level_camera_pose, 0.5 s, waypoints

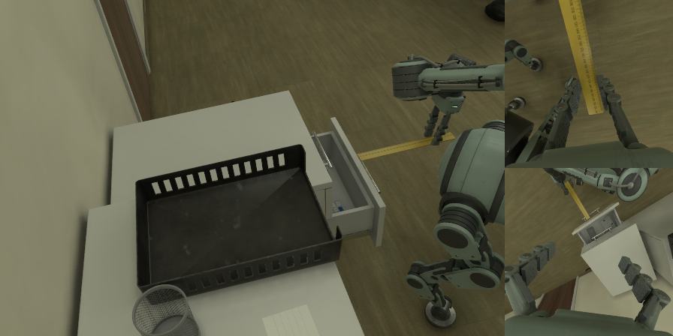R 206 398 1061, 0 100 0, -55 0 -83, 116. L 453 973 1110, -17 98 -3, -20 0 98, 33. Camera 1099, -8 68 73, 99 12 0
R552600515500600500445500417116 L613743528483598497480500598033

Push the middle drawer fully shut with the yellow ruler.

L589743523483598497480500598023
